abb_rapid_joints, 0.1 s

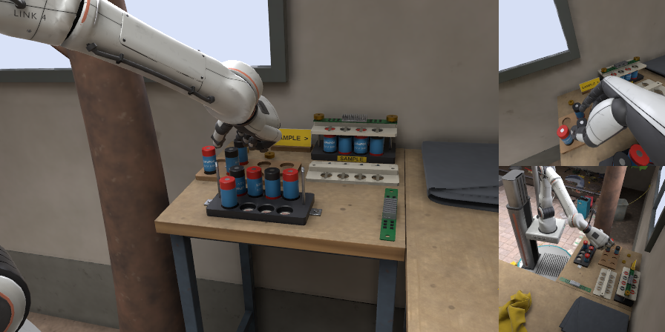R joints 45 4 118 64 43 -49, 600 -261 103, 51 52 -69, 70 -72 -2, 24, tips 21 35 177, 22 98 178, 9 62 105, -14 57 94, -31 56 84. Torso joints 363. Base. Camera -345 -410 438, 91 11 -39, 9 -99 -7
MoveAbsJ [45.3,3.9,117.9,63.5,42.6,-49.1], vmax, fine, tool0;
g_MoveTo 23.7;
Set_thumb [21.5,34.9,176.7];
Set_index [21.5,98.1,178.4];
Set_middle [9.1,61.8,105.4];
Set_ring [-14.1,57.1,93.5];
Set_little [-30.6,55.6,84.4];
Set_torso [363.4];
Set_base [0.0,0.0,0.0];

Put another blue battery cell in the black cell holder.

MoveAbsJ [45.4,4.0,118.4,64.9,42.3,-50.3], vmax, fine, tool0;
g_MoveTo 23.5;
Set_thumb [20.9,34.3,176.7];
Set_index [21.1,97.9,178.3];
Set_middle [9.0,62.0,105.7];
Set_ring [-14.2,57.3,93.1];
Set_little [-29.7,55.8,84.0];
